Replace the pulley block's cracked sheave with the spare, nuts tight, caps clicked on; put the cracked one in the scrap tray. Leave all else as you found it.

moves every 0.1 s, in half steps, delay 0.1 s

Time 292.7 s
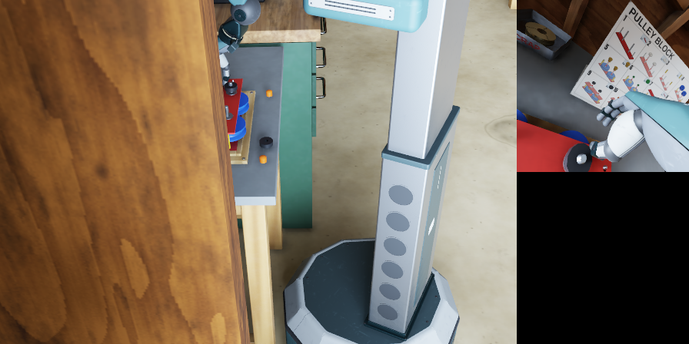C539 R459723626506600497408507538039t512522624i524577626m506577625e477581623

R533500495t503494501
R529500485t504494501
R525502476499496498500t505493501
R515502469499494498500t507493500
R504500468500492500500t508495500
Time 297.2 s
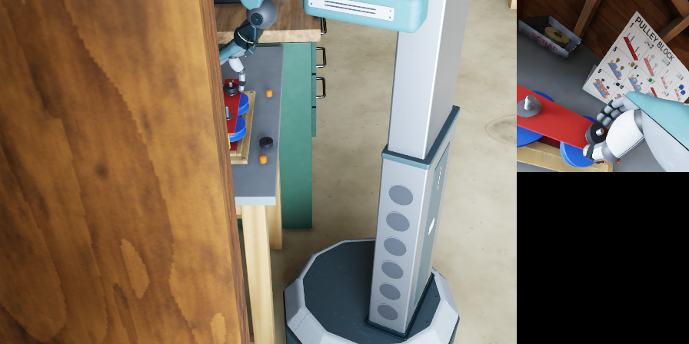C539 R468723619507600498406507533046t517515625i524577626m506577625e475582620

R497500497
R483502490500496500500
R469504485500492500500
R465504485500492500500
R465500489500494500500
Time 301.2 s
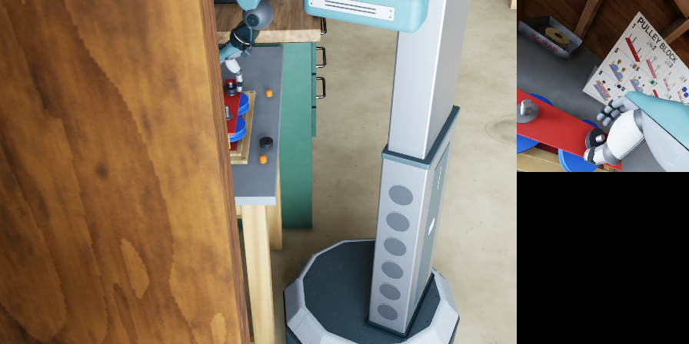C539 R464723617507600498405507530050t517511625i524577626m506577625e474582618

R471500489t503505500
R468500501t501506499
R469500509t498506499
R475498522500504500500t497506499
R483498531500506500500t495506500
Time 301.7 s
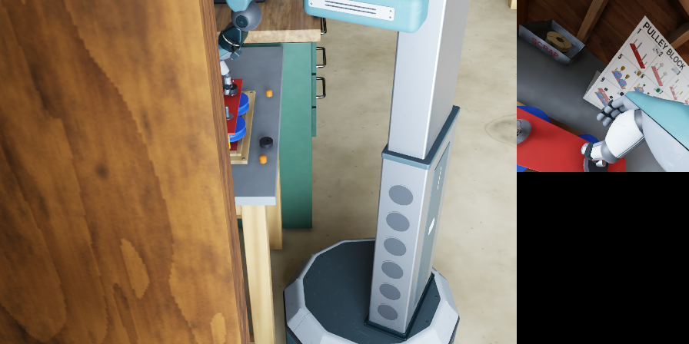C539 R457724618507600498405507529045t521516624i524577626m506577625e474581617

R496500537500508500500t493504500
R511500535500510500500t492501500
R522500530500510500500t494499500
R530500520500508500500t496497500
R534502507t498496500
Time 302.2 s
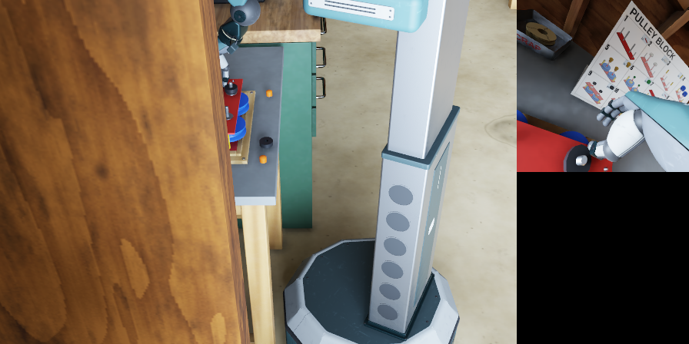C539 R459723626507600497407507537040t513522624i524577626m506577625e476581623

R533502496t500495500
R530502485500498500500t502493501
R526500475500496500500t503492501
R522500466500494500500t505493501
R519500463500492500500t508495501
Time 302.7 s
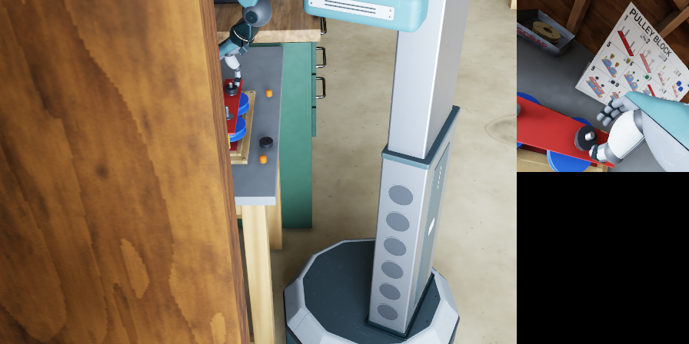C539 R466723622507600498407507535046t510516624i524577626m506577625e476582622

R511500476t508498501
Rt503501500
Rt499503500
hold
R497500497
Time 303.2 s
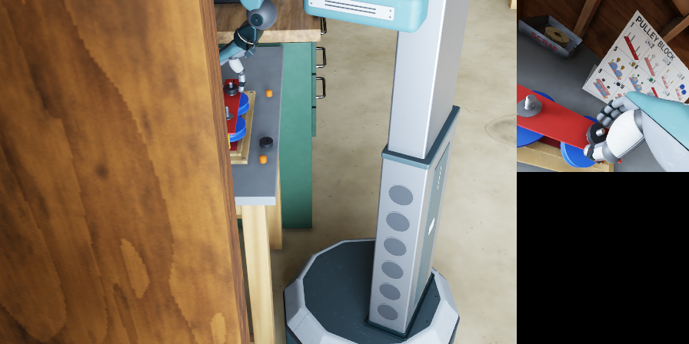C539 R468723619507600498406507533045t516516625i524577626m506577625e475583620

R483502492500496500500
R470502487500492500500
R466502486500492500500
R465500489500494500500t501504500
R463500501t501507499
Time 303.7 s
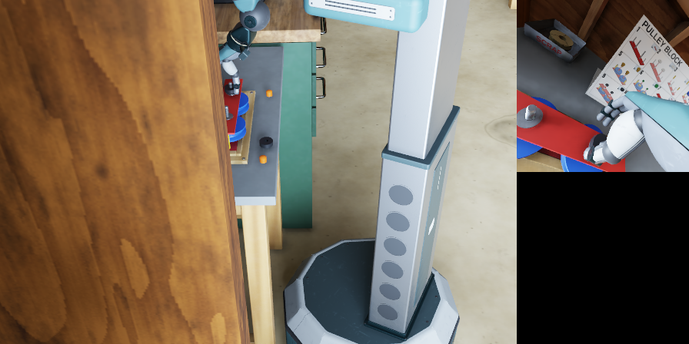C539 R462724616507600498404508529051t516511625i524577626m506577625e474582616

R465500511501500502500t500509499
R471498523501504502500t498510499
R479498533500506500500t495509499
R493498538500508500500t492508499
R506500539500510500500t490504499
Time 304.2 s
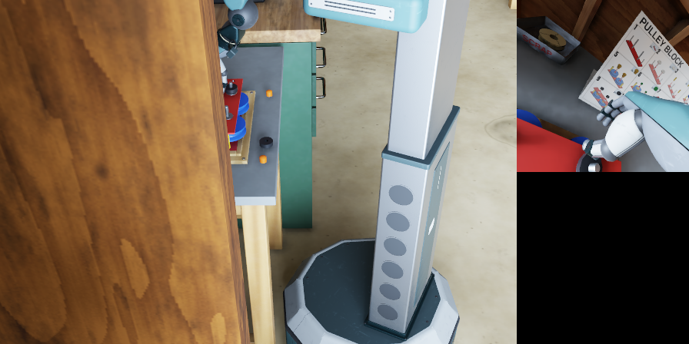C539 R456724622507600498406508532040t516522624i524577626m506577625e475581619

R520500535501512502500t497498500
R528500529501510502500t500495501
R538500516500508500500
R542500501t502497501
R538500486500500500500t501498500
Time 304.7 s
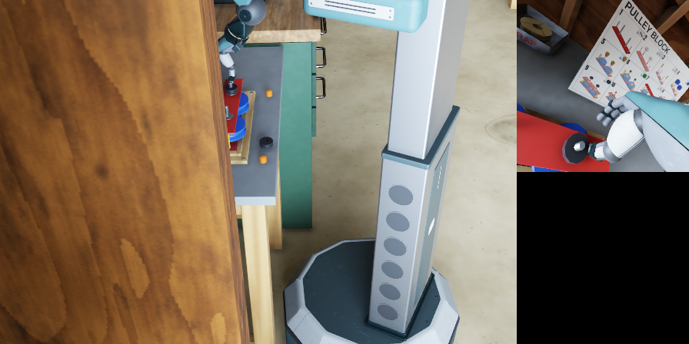C539 R463724627506600497409507540043t514519624i524577626m506577625e477582625

R531500471500496500500
R517500460500490500500
R506500458500488500500
R501502471500492500500
hold
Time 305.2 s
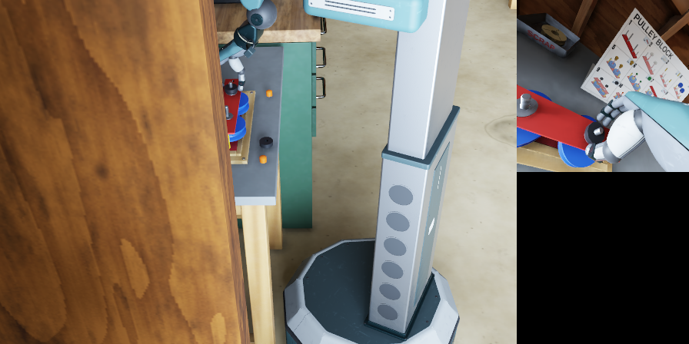C539 R468724619506600498406507534044t515517624i524577626m506577625e475583620

R499500498
hold
hold
hold
hold
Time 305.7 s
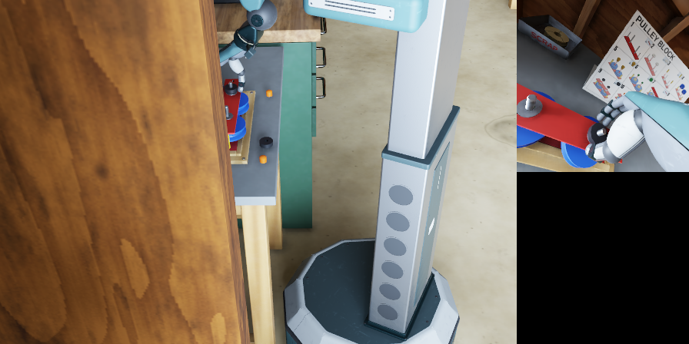C539 R467724619506600498406507533044t515517624i524577626m506577625e475583620

R499500498
hold
hold
hold
R500500500504494498500
R502500499507486497500
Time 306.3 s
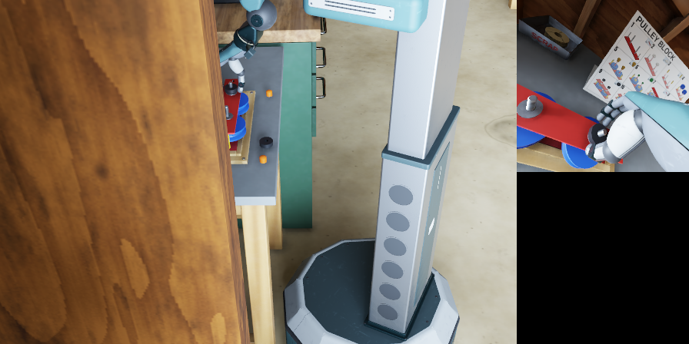C539 R467724618507600498405507532044t515517624i524577626m506577625e475583620

R501500497512478497500
R500500496516474497500
R500500496519470498500
R502500495519468498500
R502500495522466499500
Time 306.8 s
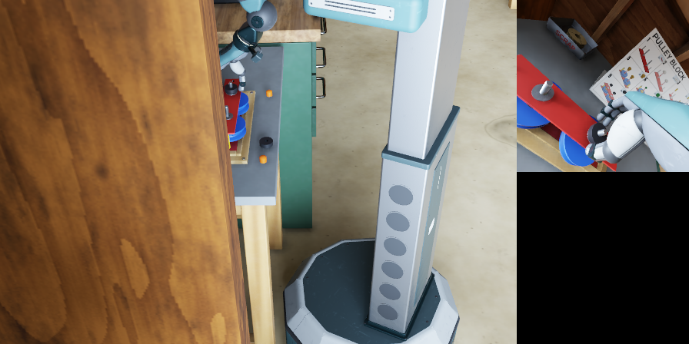C539 R468724618507599514401506509044t515517624i524577626m506577625e474584618

R502500495522468501500
R503500497520470502500
R503500497518474501500
R503500497514480503500
R503500497510486502500
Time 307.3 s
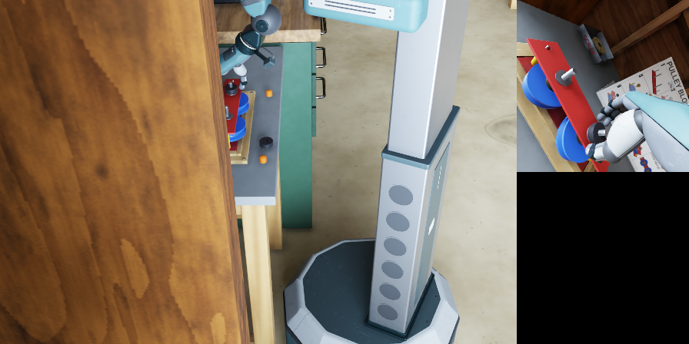C539 R468724618500595532401505485044t515517624i524577626m506577625e473586615

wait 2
R500500500500500500500
hold
Rt500505500i500494500m500495500
hold
Rt500505500i500494500m500495500
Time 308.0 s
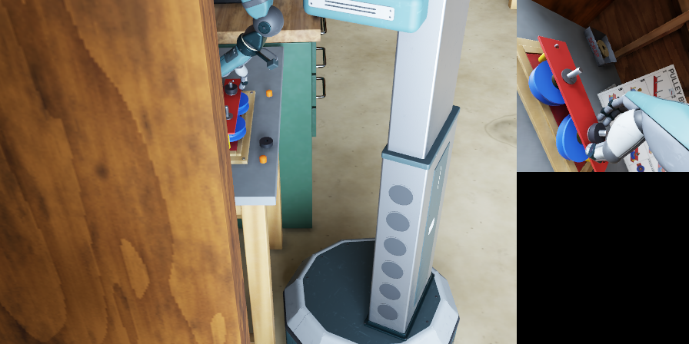C539 R468724618499594534402505482039t515519624i524574626m506574625e473587615

Rt500504500i500499500m500495500
Rt500504500m500495500
Rt500499500m500495500
Rt501500500i500497499m500499500
Rt501510498i499492498m500496498
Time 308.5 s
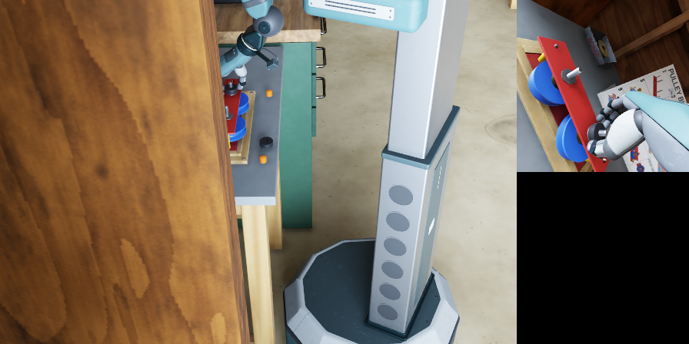C539 R468724618499594534402505482034t515522625i524573626m506568626e473587615

Rt502520495i499488497m500491496
Rt502527492i498484496m499488495
R501498502498502501500
R500498504487518499500t502525492i498483496
R499498507475536498500
R499498507469546498500
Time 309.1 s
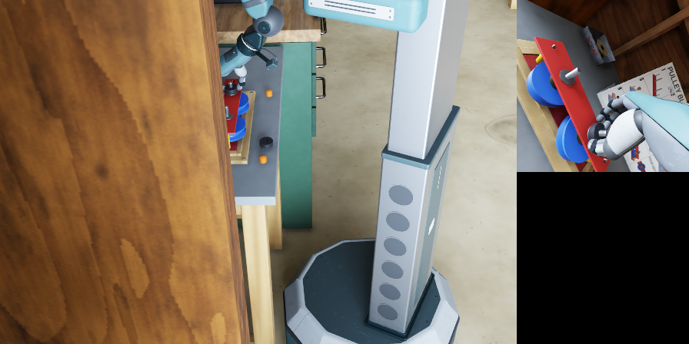C539 R468724618502596529401504491030t514525624i524572626m506567625e473585616

R500498509468550501500
R500498509468550503500i499492498m500487495
R501498508469550505500
R503500507471550508500
R504500509472552512500
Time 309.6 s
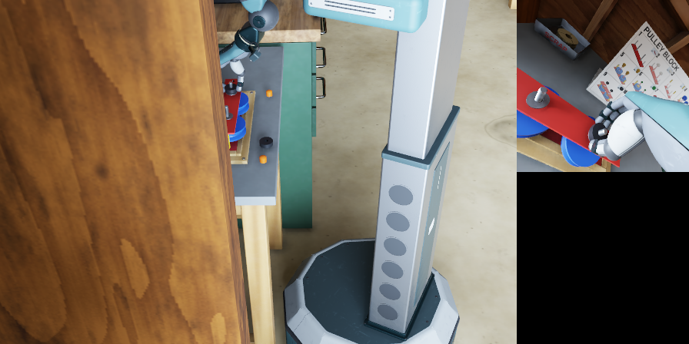C539 R468724618505600499406505532027t512525624i524566625m507568624e475584620

R506500508473550514500t507525492m499487496
R508500508472550516500
R508502508473550518500
R509502505474546520500t510525493
R505502502485528515500
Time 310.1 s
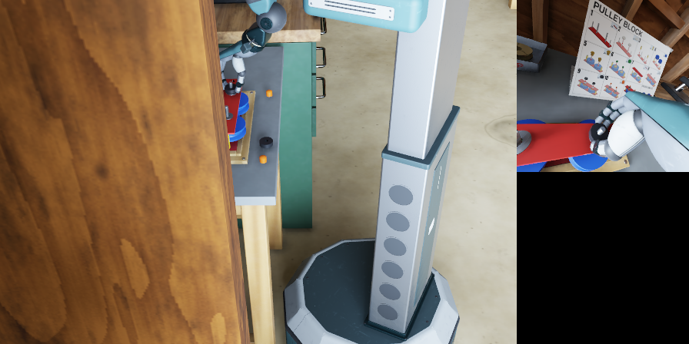C539 R468724619484596476427505569026t510526624i524567625m506568625e475589624

R501502502494512507500t512523492i498491497
hold
hold
Rt511518496i499493498m499489497
Rt504506499i500498499m500496499
Rt500499500i500501500m500501500
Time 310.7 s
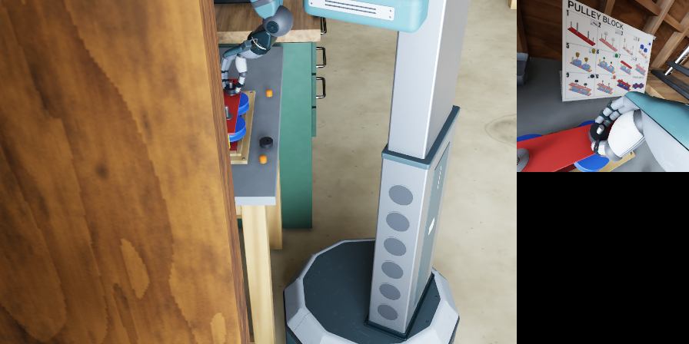C539 R468724618477594474433505574026t509527623i524567625m506568625e475591624

Rt500497500i500503500m500503500
Rt500496500i500505500m500505500
R500500500t504493500i500507500m500507500
Rt505494501i500505501m500508501
Rt505497501
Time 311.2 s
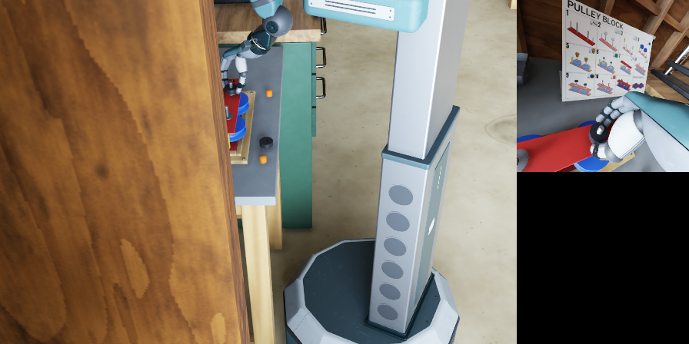C539 R468724619477594474434505575039t511520623i524574625m506574625e475591624

R500500500503496497500m500504500
R497500499512478488500
R493500499524456479500m500503500
R491498495531444476500m500500501
R495498493532442478500m500497500
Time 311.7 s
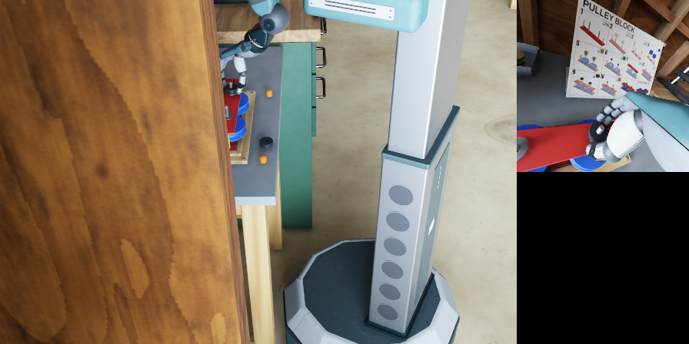C539 R468724619492598482420505560044t515518624i524575626m506579625e475586622

R496498491532440484500
R496500491534440488500
R499500492535440491500m500499500
R501500493536442493500
R502502490538442497500
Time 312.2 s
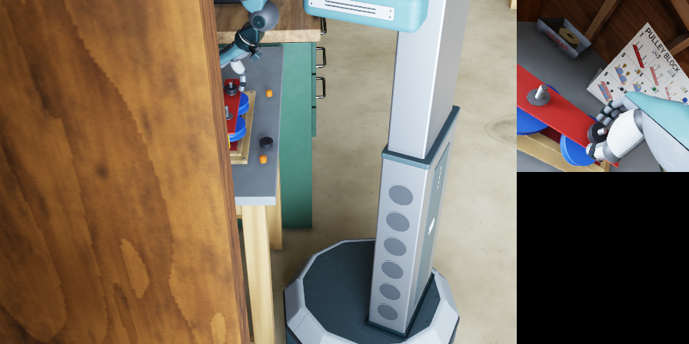C539 R468724618506599513401505512042t515518624i524575626m506576625e474584618

R502502490538446501500
R502500495525466502500
hold
hold
hold
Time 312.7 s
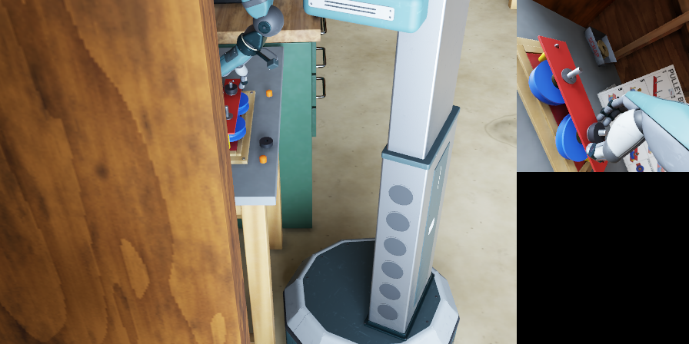C539 R468723618499594535402505482042t515518624i524575626m506576625e473586615

Rt501505500i500494499m500496500
hold
Ri500499500m500495500
Rt500504500m500496500
Rt500499500m500496500
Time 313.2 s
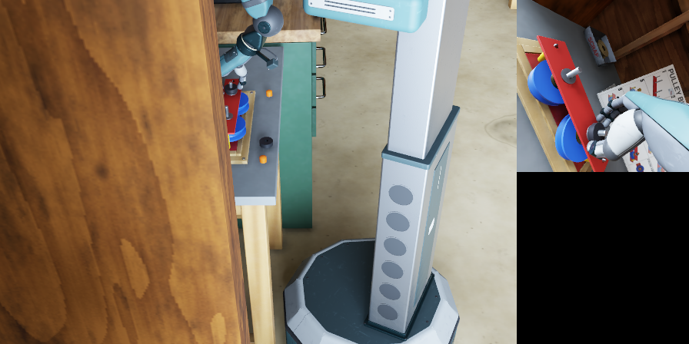C539 R468723618499594535402505482035t515522624i524574626m506571625e473586615

Rm500496500
Rt500504499i499497499m500499499
Rt501515497i499492498m500495498
Rt501516497m500494498
Rt501516496i499490498m500493498
R500500500493510499500t502518495i499488498m500492497
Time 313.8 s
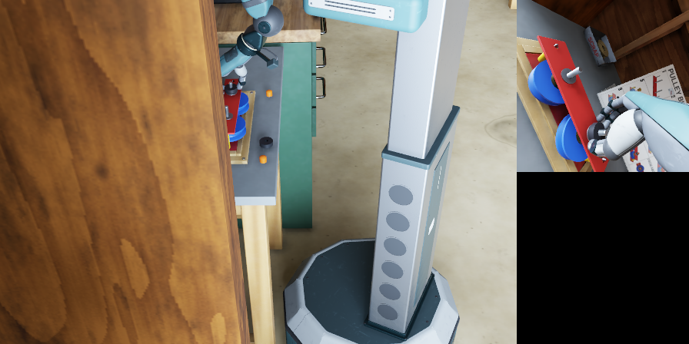C539 R468724618499594535402505482031t515525624i524574625m506568625e473587615

R497500503480528498500t502521494i499487497m499491497
R498498505471542497500t503523493i499486497m499490496
R499498507467548499500t505524493i498486497
R499498507468550503500i499493498m500490496
R499498507469552505500t508524493
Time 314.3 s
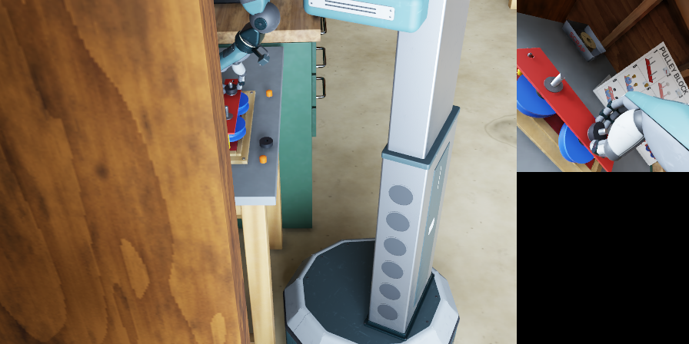C539 R468724618507599513401505511026t510526624i524567624m506567624e474584618

R501498508471552508500
R502498510472552510500t513524493i499494499m499489497
R504500509471552513500
R504500509472552516500t515524492
R506502508473550518500t516523493i498493498m499488496
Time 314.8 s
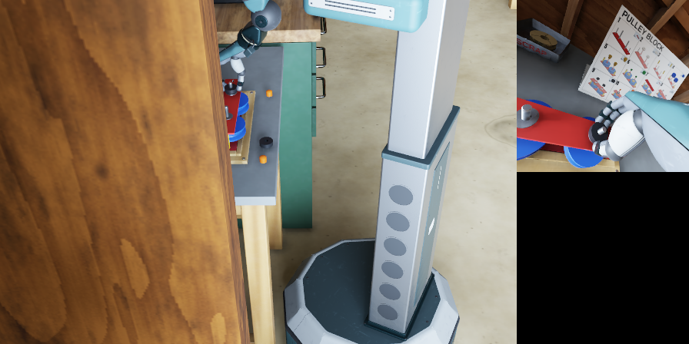C539 R468724618497599486415505552026t507527623i524567625m506568624e475586622

R505502507472550521500
R505502507477540518500t518523493
R502502506490522511500
hold
R502502506498504501500
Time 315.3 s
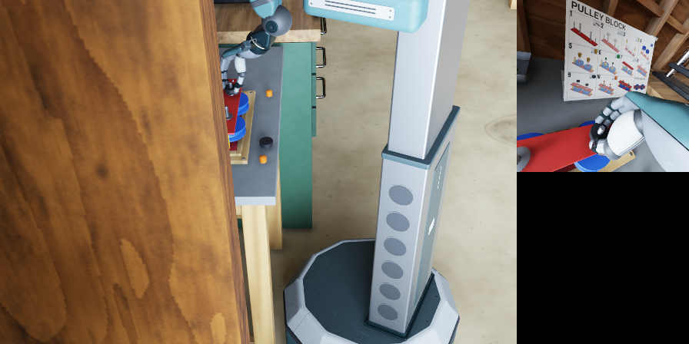C539 R468723618478594474432504574026t514527624i524567625m506569624e475590624

hold
hold
Rt505512497i499496499m500493498
Rt500499500i500501500m500499500
Rt500498500i500502500m500502500
Rt500496500i500504500m500504500
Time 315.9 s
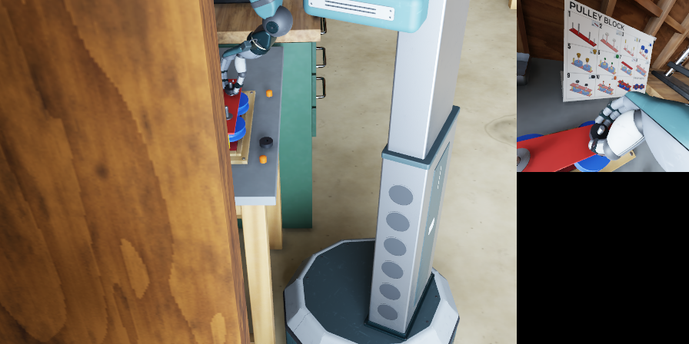C539 R468724618477594474433505574029t514524624i524568625m506570625e475591624

Rt501494500i500506500m500507500
Rt501493500i500507500
Rt501496500i500504500m500506500
R500500500t500499500m500504501
R497500499506488493500m500504501
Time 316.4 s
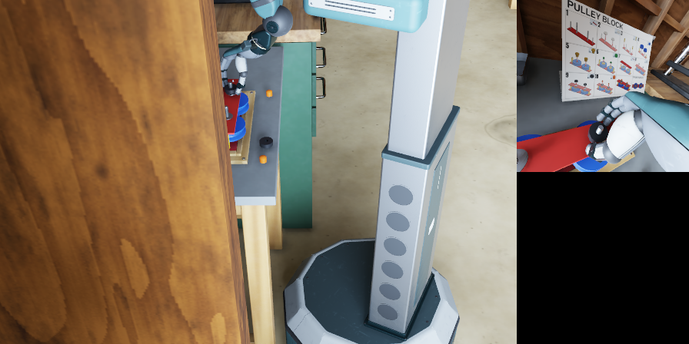C539 R468724619477594474434505575044t515518624i524576625m506577624e475591624

R495498498519466483500
R494498496527448477500m500502501
R493498494531442476500m500499500
R495498493533442479500m500496500
R497500493533440486500m500496500
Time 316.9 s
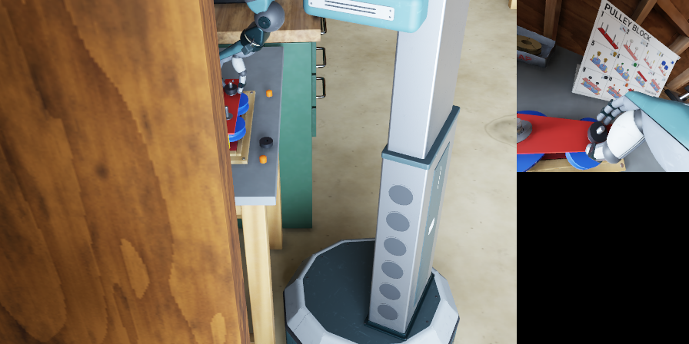C539 R468724619500599489412505547044t515518624i524576625m506579625e475584621

R498500490535440489500
R498500490536440493500
R500500491537442495500
R503502492539442499500
R504502494531456502500
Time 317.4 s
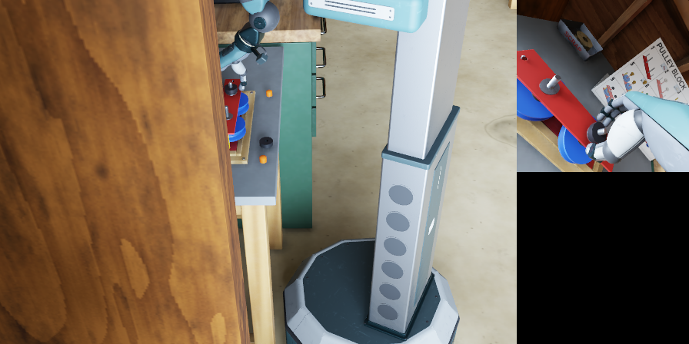C539 R468723618504597524400505497043t515518624i524576625m506576625e473585616

R502502495516478502500
hold
R498500501
hold
Rt500504501i500496501m500495500
hold
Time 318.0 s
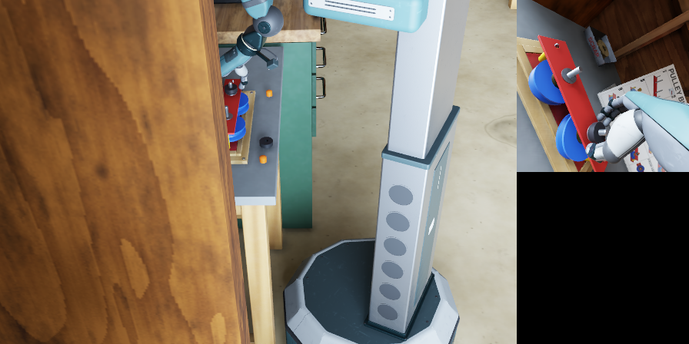C539 R468724618499594534402505482042t515518624i524575625m506575625e473587615

Rt500504500i500495500m500495500
Rt500506500i500500499m500495500
Rt500506500m500495500
Rt500500499m500495500
Rt500505499i499497500m500498499
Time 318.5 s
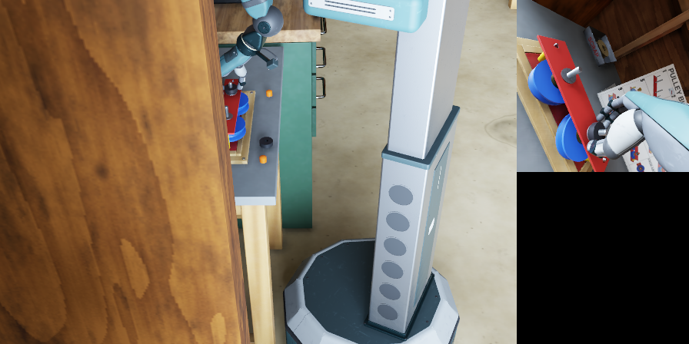C539 R468724618499594534402505483033t515523625i524575625m506568626e473587615

Rt501515496i499492499m500493497
Rt502525493i499488498m500489495
Rt502527491i499487497m499488495
R501498502493510499500i499486497
R499498503480528498500t502526492
R498498505471542497500
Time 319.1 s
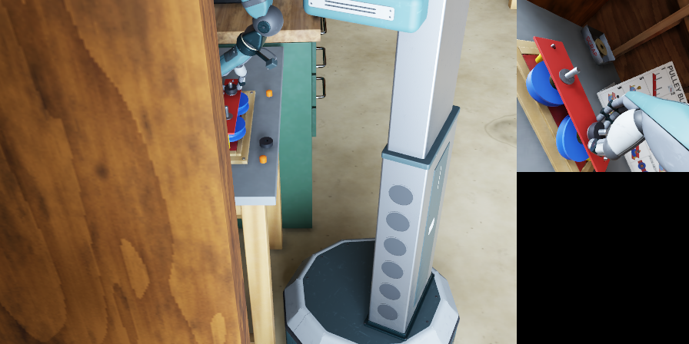C539 R468724618502596528401505491030t514525624i524573625m506567625e473586616

R499498507470548500500i498487497
R500498509468548503500
R500498511469550505500t509526492i499495499m500486495
R502498510470550506500
R503498507472552510500
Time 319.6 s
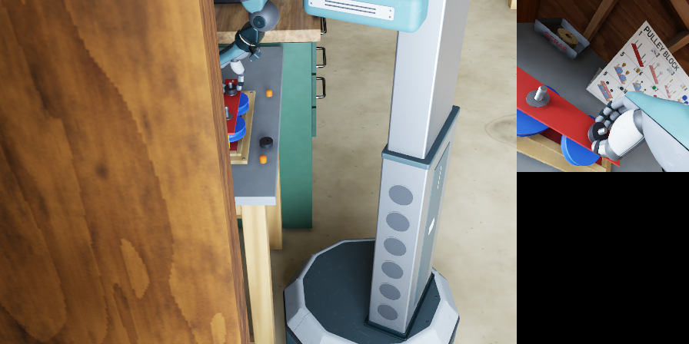C539 R468724618505600499406505532025t508527623i524568624m507567625e474584620

R503498507472552512500t513524492i499494498
R503500507474550516500
R505500507473550518500t517523493m498486495
R507500506475550522500t519523493
R506502504479538518500t521522493i498493498
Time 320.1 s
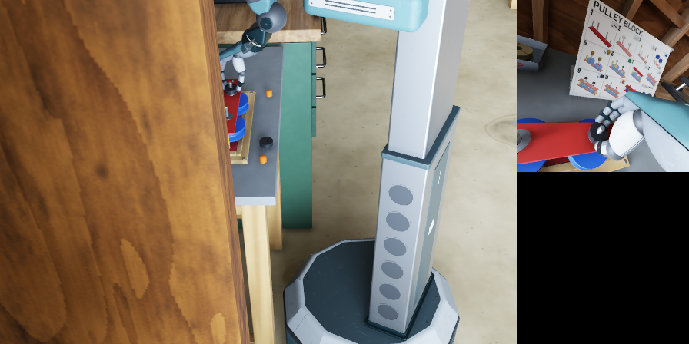C539 R468723618484596476427505568023t503530622i524567624m506568625e475588623

R503502503490520511500t523522493m499485494
R502502504497508503500
hold
hold
Rt513511498i499496499m500492497
Rt499500500i500501500m500499500
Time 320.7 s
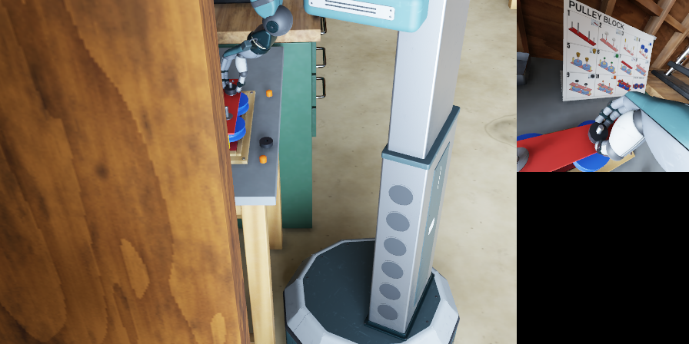C539 R469723618478594474433505574024t504530622i524568624m506569625e475590624

Rt500498500i500502500m500502500
Rt501496500i500504500m500504500
Rt505489501i500509500m500508500
R501500502t510488502i500508501m500509500
Rt510492502i500502501m500508501
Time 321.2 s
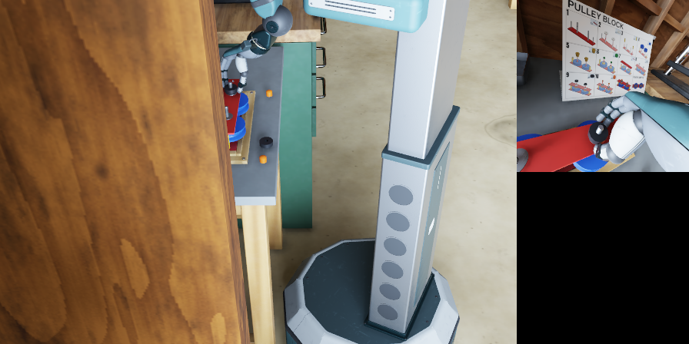C539 R468724619478594474433505574042t507520623i524577625m506575625e475590624

Rt507497501m500506500
Rt504500501
hold
Rt501501500m500501501
Ri500501500m500500501
Rm500499501
R499492498t500499500i500502500m500500501
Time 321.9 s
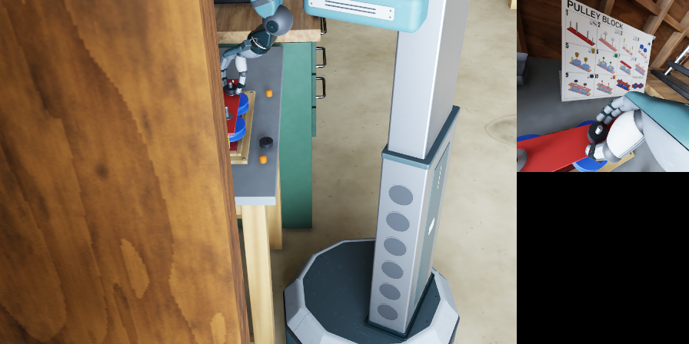C539 R469723619478594474434505575045t515517624i524576626m507580625e475590624

R499474498
R500460496500498500500m500498500
R507458491502494499500
R511470480505488496500
R516484467508480494500
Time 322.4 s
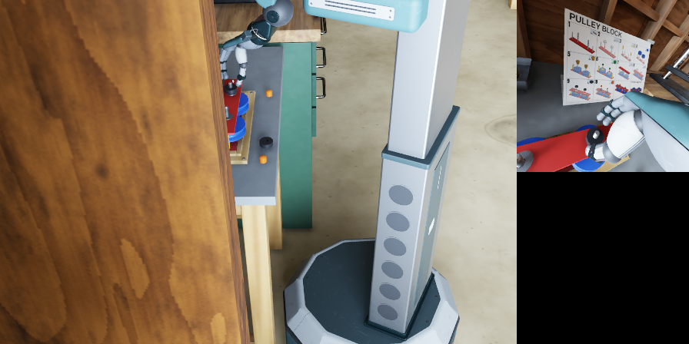C539 R470715617480595474430505572046t515517624i524578626m507578626e476582623

R520494456510472493500
R523498448512468493500
R525500448512464493500
R527500447513464494500
R525500448513464494500
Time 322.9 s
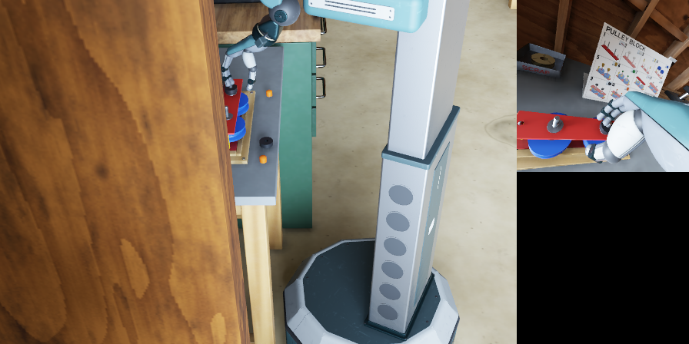C539 R476715605492598481413503550046t515517624i524578626m507578626e473582613

R525500448513464494500
R524500450512464497500
R524500450513464499500
R525502452513464499500
R525504452513464499500
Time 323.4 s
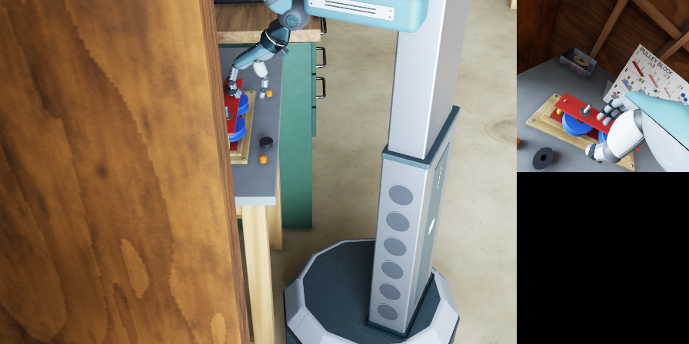C539 R483715593499600492402501519046t515517624i524578626m507578626e470585599

R525516452511464500500
R526534449511464500500
R524556455507468501500
R520574465503478501500
R514574477501488502500
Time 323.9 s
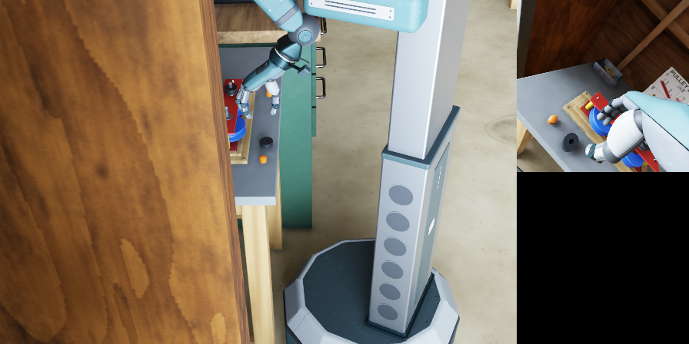C539 R489726582500600500400500491046t515517624i524578626m507578626e469599584

R509558485500492500500
R505534491
R502514495
hold
hold
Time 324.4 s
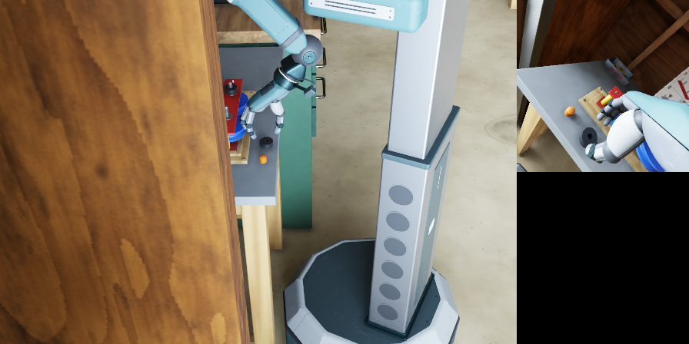C539 R491734580500600500401500487046t515517624i524578626m507578626e470608581

hold
R500512500
R500524500
R500530500
R502528499
R500524500
